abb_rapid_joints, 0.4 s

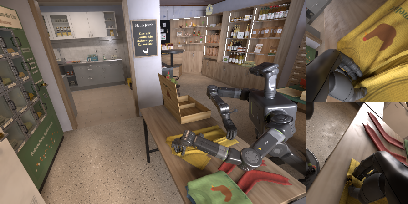R joints 100 18 -96 121 98 -49 -18, 272 83 816, 0 0 -100, -45 89 0, 16, tips 15 29 124, 21 60 126, 4 61 125, -13 58 122, -28 60 109. L joints 77 44 -50 65 91 -77 -47, 628 301 816, 0 0 -100, -52 86 0, 22, tips 15 -23 125, 21 -60 125, 4 -60 126, -12 -59 122, -28 -90 109. Torso joints 171. Base. Camera 596 1066 1543, 24 -88 -42, -97 -24 -6
T_ROB_R: MoveAbsJ [100.5,17.6,-95.8,120.6,97.9,-49.0,-18.5], vmax, fine, tool0;
T_ROB_R: g_MoveTo 15.9;
T_ROB_R: Set_thumb [15.5,29.4,124.2];
T_ROB_R: Set_index [20.8,59.8,125.6];
T_ROB_R: Set_middle [4.2,60.8,125.4];
T_ROB_R: Set_ring [-12.5,58.5,121.6];
T_ROB_R: Set_little [-28.0,59.6,109.2];
T_ROB_L: MoveAbsJ [76.8,44.4,-50.1,65.3,91.5,-76.7,-47.1], vmax, fine, tool0;
T_ROB_L: g_MoveTo 21.9;
T_ROB_L: Set_thumb [15.1,-23.2,124.9];
T_ROB_L: Set_index [20.8,-59.7,125.4];
T_ROB_L: Set_middle [4.3,-60.4,125.5];
T_ROB_L: Set_ring [-12.4,-58.8,121.6];
T_ROB_L: Set_little [-28.0,-90.0,109.0];
Set_torso [170.7];
Set_base [0.0,0.0,0.0];

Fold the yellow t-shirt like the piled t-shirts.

T_ROB_R: MoveAbsJ [100.1,18.7,-95.8,120.8,98.5,-49.5,-20.2], vmax, fine, tool0;
T_ROB_R: g_MoveTo 1.5;
T_ROB_R: Set_thumb [14.7,35.9,124.2];
T_ROB_R: Set_index [20.8,49.3,124.9];
T_ROB_R: Set_middle [4.2,52.8,125.4];
T_ROB_R: Set_ring [-12.6,50.4,121.7];
T_ROB_R: Set_little [-27.9,51.4,109.2];
T_ROB_L: MoveAbsJ [76.9,43.4,-50.3,64.6,91.1,-76.4,-47.0], vmax, fine, tool0;
T_ROB_L: g_MoveTo 5.7;
T_ROB_L: Set_thumb [15.2,-31.7,124.9];
T_ROB_L: Set_index [20.8,-51.1,125.3];
T_ROB_L: Set_middle [4.4,-52.0,125.2];
T_ROB_L: Set_ring [-12.4,-50.8,121.7];
T_ROB_L: Set_little [-27.9,-90.1,109.0];
